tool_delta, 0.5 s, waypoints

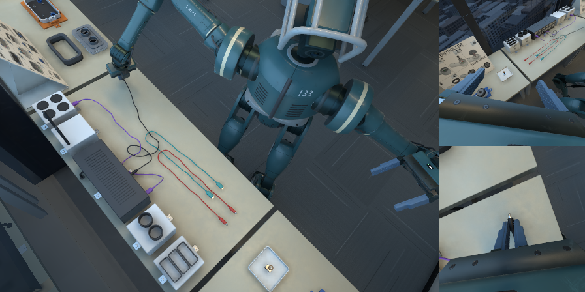R -318 993 853, -19 94 28, 83 0 56, 11. L 530 635 239, -79 56 -24, -3 35 93, 110. Base. Camera 1038, 11 88 47, 99 -12 0

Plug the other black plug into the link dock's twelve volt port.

R461463455522500440498 L500500500 B500500501
